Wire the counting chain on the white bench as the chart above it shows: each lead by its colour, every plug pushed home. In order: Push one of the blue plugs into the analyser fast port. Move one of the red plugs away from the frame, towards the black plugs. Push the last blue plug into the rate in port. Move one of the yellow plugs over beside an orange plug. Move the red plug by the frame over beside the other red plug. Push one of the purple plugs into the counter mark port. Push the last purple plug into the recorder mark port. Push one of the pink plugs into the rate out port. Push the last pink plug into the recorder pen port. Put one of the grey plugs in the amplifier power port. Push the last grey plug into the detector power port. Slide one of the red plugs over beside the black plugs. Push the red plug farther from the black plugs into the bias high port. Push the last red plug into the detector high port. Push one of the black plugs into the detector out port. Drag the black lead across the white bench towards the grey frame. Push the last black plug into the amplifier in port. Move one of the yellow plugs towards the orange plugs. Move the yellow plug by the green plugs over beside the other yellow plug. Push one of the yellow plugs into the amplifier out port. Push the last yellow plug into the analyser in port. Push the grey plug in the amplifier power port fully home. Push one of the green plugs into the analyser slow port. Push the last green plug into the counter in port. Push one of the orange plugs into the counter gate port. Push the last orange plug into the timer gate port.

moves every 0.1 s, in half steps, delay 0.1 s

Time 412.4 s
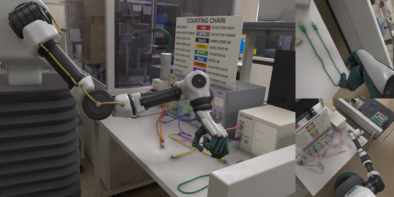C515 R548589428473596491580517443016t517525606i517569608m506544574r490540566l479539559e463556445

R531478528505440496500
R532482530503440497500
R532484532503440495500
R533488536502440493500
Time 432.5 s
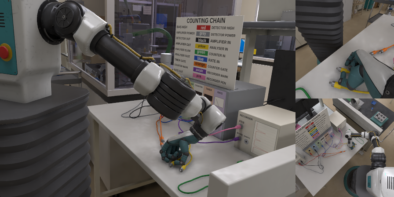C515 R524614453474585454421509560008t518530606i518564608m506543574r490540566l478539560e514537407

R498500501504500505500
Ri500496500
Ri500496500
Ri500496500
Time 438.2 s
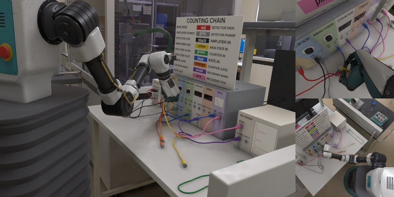C515 R529582553486581557574547452002t519533607i519555609m507545563r490543556l478541551e473564478

R530520539502558487500t500506496i502489493
R528524538504552486500t500508495i500487491
R525526535506544486500t501509494i502486490
R517520524505530488500
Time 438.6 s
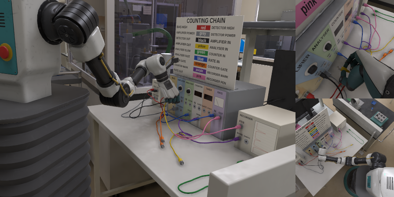C515 R536586561515580558553543427002t519533607i519555609m507545563r490543556l478541551e470558488

R509512516504520493500
R502504506t500508495i502487491
Rt499504497i501491494
Rt499502498i501492495
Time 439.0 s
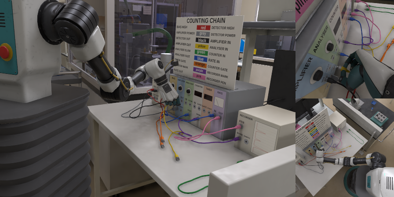C515 R539590565529577557543542420002t519533607i519555609m507545563r490543556l478541551e470554492

Rt500502498
hold
hold
hold
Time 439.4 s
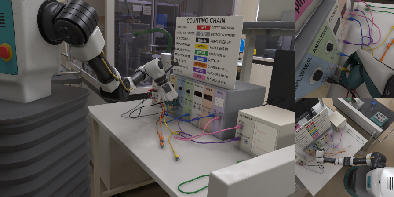C515 R539590564529577557543543420002t519533607i518555609m507545563r490543556l478541551e470554492

R499496498
hold
R499496498
hold
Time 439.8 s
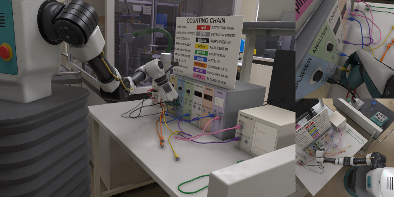C515 R540590564529577557543543420002t519533607i518555609m507545563r490543556l478541551e470554492

hold
R499498504498498501500
R499500511497494503500
R501502516497490505500
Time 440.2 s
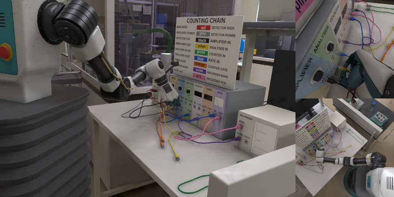C515 R540590565528577557544542421002t519533607i518555609m507545563r490543556l478541551e470554492

R502502514497490505500
R508500512
R511498509499498502500
R510496505
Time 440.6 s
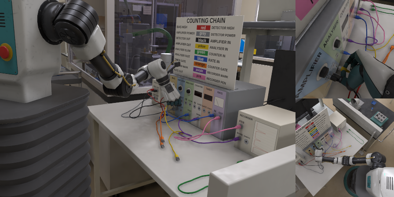C515 R541591568523579557547542422002t519533607i518555609m507545563r490543556l478541551e472551495

R506494505
R502496501
R505494503
R504494501
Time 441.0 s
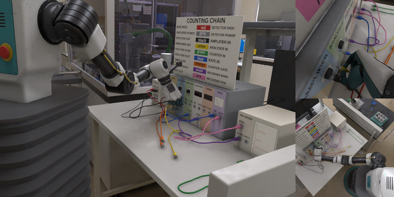C515 R543591569522579556546542422002t519533607i518555609m507545563r490543556l478541551e474548496

R504492501t499502498
R504492501t499503497
R505492503t499505497i502490494
R505492503t500506496i503489493
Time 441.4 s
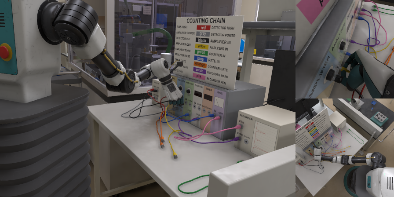C515 R544591569522580556546542422002t518533607i518555609m507545563r490543556l478541551e475547497

Rt500507496i503488492
Rt501508495i503486491
Rt501510494
Ri503485490
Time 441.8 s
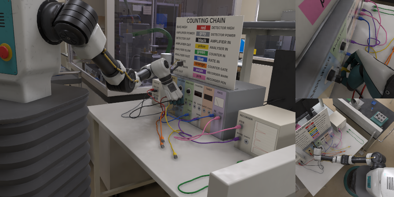C515 R544591569522580556546542422002t518533607i518555609m507545563r490543556l478541551e475547497

Rt501515491i504481486
R506492505t502518489i505478483
R506492507
R508492506t502518488
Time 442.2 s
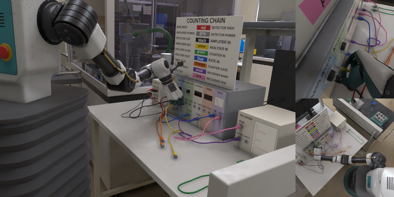C515 R544591570522580556546542422002t518533607i519555609m507545563r490543556l478541551e475547497

R510492507
R510490507
R513490509
R515490508
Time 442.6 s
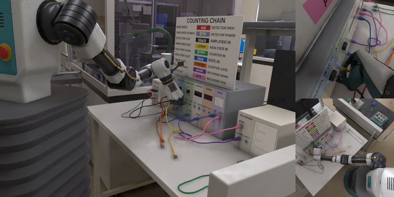C515 R545591570522580556546542422002t517534607i518556609m507545563r490543556l478541551e476545498

R515490510
R511490509
R513490509
hold
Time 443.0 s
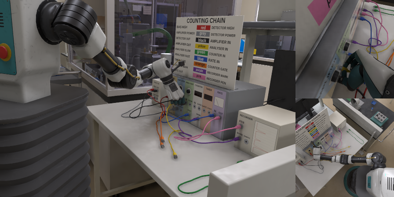C515 R546591571522580556546542422001t517534607i518556609m507545563r490543556l478541551e477544499

hold
R502494501
R495496497499500498500t503514491i504482488
R494496495t501505497i502493496
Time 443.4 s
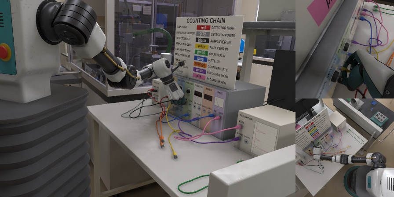C515 R546591571523579556546542422001t517534607i518556610m507545563r490543556l478541551e477544499

Rt500499500i500501500
R495496497500500500500t499497500i499503500
Rt499495500i499505500
Rt499491500i498512498m500499505r500498504l500500503
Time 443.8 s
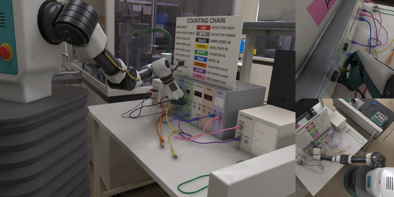C515 R545590570523580556546542422005t517531607i518558610m507545563r490543556l478541551e476545498

Ri499509498m500499506l500499503
Rt501499500i500504499m500500506r500498507l501498506
Rt501503500m500500506r500500504l500499504
Rm500500505r500500502
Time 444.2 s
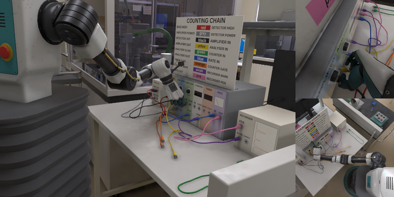C515 R545591570523580556546542422015t517525607i517567608m507544569r490541562l478540556e476545498

Rr500500502l500500502
Rm500500502
Rr500500502
Rr500500502l501500501
R497494497
R497492497r500499501
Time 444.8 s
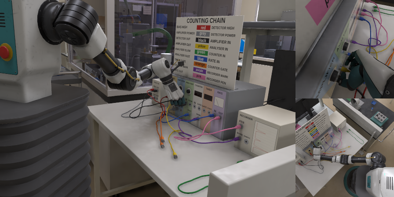C515 R545591570523580556546542422012t517528607i518566608m507544574r490541565l478540559e476545498

R494488493l500499501
R490484488
R482478480t500499500i500501500
R473470472
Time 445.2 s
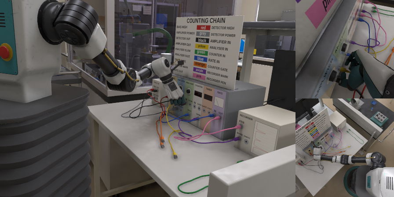C515 R544589569523580556546542422012t517528607i518566608m507544574r490540566l479539560e475547497

R470466467
R467466466
R471472471
R479480477
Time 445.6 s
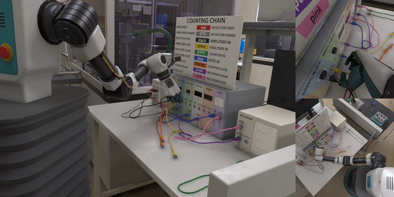C515 R539583563523580556546542422013t517527607i518567608m507544574r490540566l479539560e472553492

R488486487
hold
hold
R498496499
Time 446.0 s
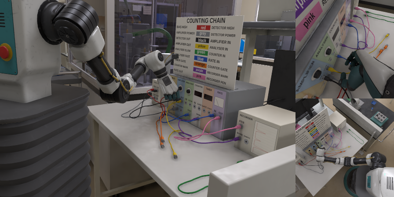C515 R536581560523580556546542422013t517527607i518567608m507544574r490540566l479539560e470556491

hold
B500500501
B497498508
B491495520
B485492533
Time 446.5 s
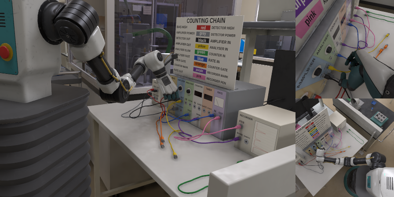C515 R535581562522580556547542422013t517527607i518567608m507544574r490540566l479539560e470556491

B480489546
B475485557
B471483565
B469482572
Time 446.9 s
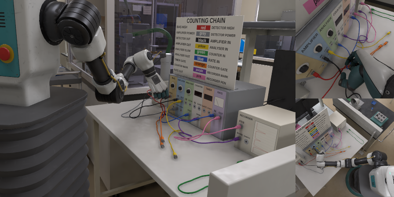C515 R519581568513580559558542430013t517527607i518567608m507544574r490540566l479539560e466556489

B469481575
B469480574
B470481571
B472483565
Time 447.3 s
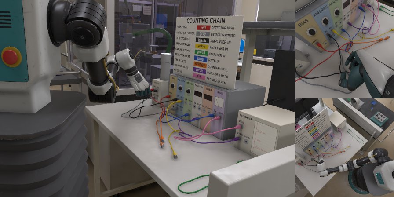C515 R493581575500580560572542445013t517527607i518567608m507544574r490540566l479539560e459556486

B476486556
B480489545
B486492533
B492496518
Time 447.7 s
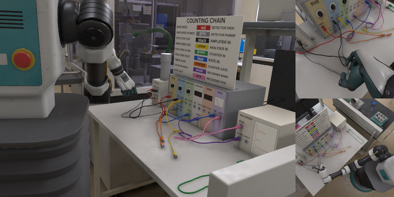C515 R475581576491580560580542456013t517527607i518567608m507544574r490540566l479539560e454555483

hold
hold
hold
hold
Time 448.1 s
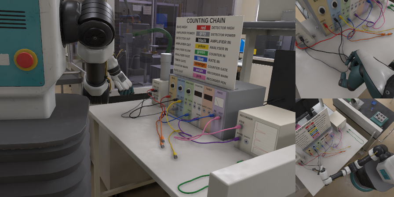C515 R472581576490580559581542458013t517527607i518567608m507544574r490540566l479539560e453555482

R501496496
hold
hold
hold
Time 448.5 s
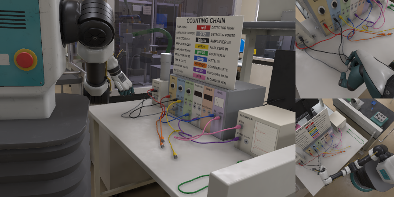C515 R473581576489580559581542458013t517527607i518567608m507544574r490540566l479539560e453556482

R503500495496494501500t500498500i499501500
R510502491493488504500
R521506486490476507500
R526508482486466510500
R531510477483454513500
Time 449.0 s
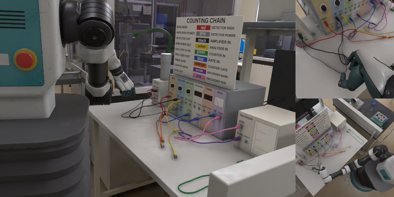C515 R475582574482582554583542463016t517525607i517568608m507544574r490540566l479539560e457557481

R533508470481446514500
R534504465481442514500
R531502464483440513500
R530498460487440512500
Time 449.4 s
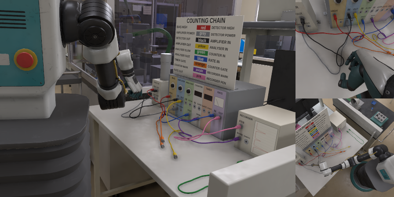C515 R480585568459585533587547488016t517525607i517568608m507544574r490540566l479539560e470559479

R529496456488440510500
R530496454490438509500
R532496451492438509500
R532496447492438509500
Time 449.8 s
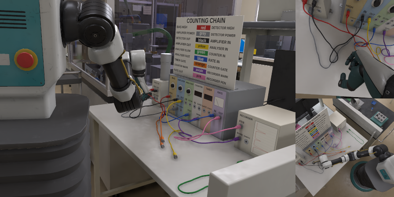C515 R486585559444583505582554521016t517525607i517568608m507544574r490540566l479539560e485559475

R532496445492440509500
R531496443495440510500
R532496439495438510500
R532496437496438509500
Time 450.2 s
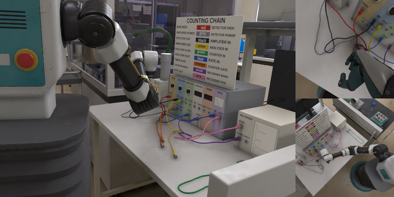C515 R493585547443579476563560549016t517525607i517568608m507544574r490540566l479539560e500557469

R530496437496438509500
R528498438497438511500
R525498436497438511500
R525498435497440511500
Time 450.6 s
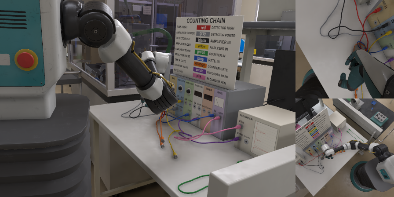C515 R500585533455574451532565569016t517525607i517568608m507544574r490540566l479539560e513552461

R525498436498440513500
R525498436498440515500
R526498438497440518500
R528496438497440518500
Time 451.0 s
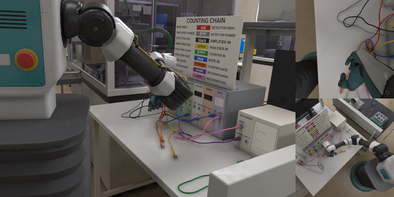C515 R506585520473570434494567574016t517525607i517568608m507544574r490540566l479539560e524546454

R528496440497442518500
R530494439497442520500
R533494441498442523500
R537494441497442526500
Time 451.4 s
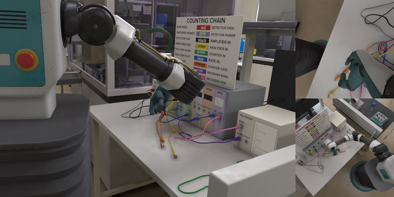C515 R512585507494567426457565562016t517525607i517568608m507544574r490540566l479539560e531539449

R538496443498446528500
R538498443499446532500
R538500443502448535500
R538506443505452540500
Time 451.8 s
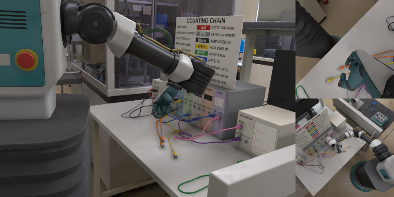C515 R521585496511566426425554538016t517525607i517568608m507544574r490540566l479539560e537530445

R536510446508456541500
R535514448511460545500
R532518451515464544500
R527518457518470541500
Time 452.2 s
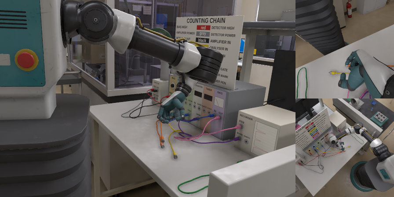C515 R529587485513574434405527512016t517525607i517568608m507544574r490540566l479539560e542521442

R521516465518476534500
R516512477515484525500
R510506485510490514500
R502502493506496507500
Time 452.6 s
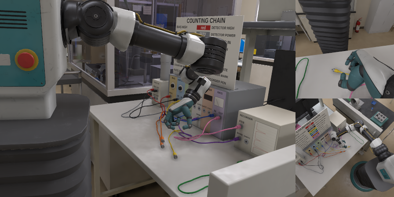C515 R534592478504583445400503497016t517525607i517568608m507544574r490540566l479539560e544515440

R499498496
hold
hold
hold
